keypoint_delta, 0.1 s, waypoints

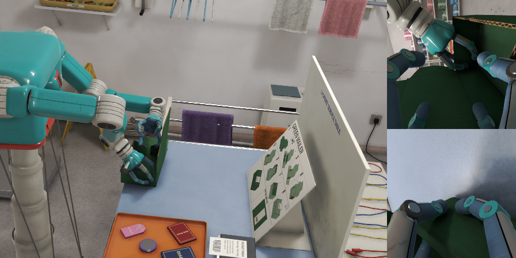R -76 1052 1468, 68 73 -12, -39 49 78, 26, tips 0 -15 123, 15 0 123, 0 25 123, -19 0 124. L -97 983 1644, -12 17 -98, -65 73 20, 77, tips 0 45 123, 46 0 123, 0 -45 123, -47 0 123. Base. Camera 1087, 4 49 87, 100 -9 0

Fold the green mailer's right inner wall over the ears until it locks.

R496519501498502517520478475t500517490i478500486m500476488r524500485 L500512502492504501506495498t500508500i500500501m500500501r490500498 B500500500
